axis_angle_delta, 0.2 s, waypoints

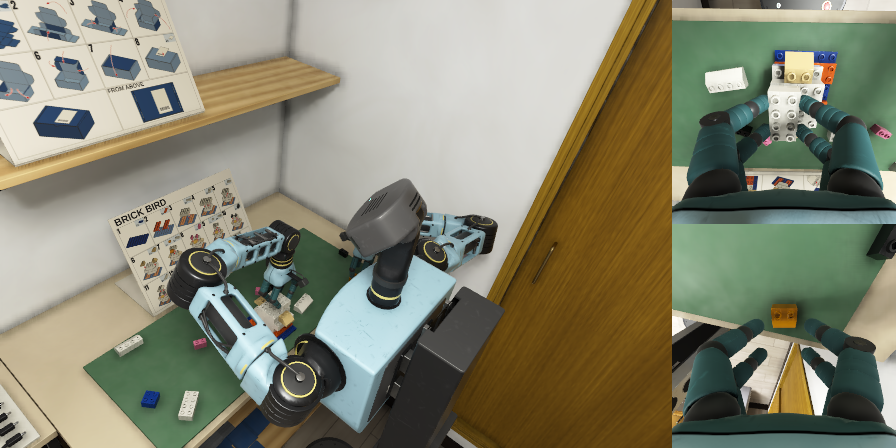R 308 -387 59, 0 0 -100, 28 -96 0, 41, tips 18 -28 131, 19 29 131, -19 28 131, -19 -28 131. L 384 -78 107, 0 -1 -100, -2 100 -1, 25, tips 19 20 130, 19 -21 130, -19 -21 130, -19 20 130. Base. Camera -180 582 1027, 43 -68 -59, -78 -61 14

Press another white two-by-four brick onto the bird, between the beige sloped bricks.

right position: 0.0 0.0 0.0; gripper: 4.0; thumb: 0.0 0.1 0.0; index: 0.0 0.0 0.0; middle: 0.0 0.0 0.0; ring: 0.0 0.0 0.0
left position: 0.0 0.0 -0.5; rotation: -0.93 -0.34 -0.13 0.4; gripper: 1.0; thumb: 0.0 -2.3 -0.9; index: 0.0 3.8 -2.1; middle: 0.0 3.7 -2.1; ring: 0.0 -3.6 -2.0
base: 0.0 0.0 0.0
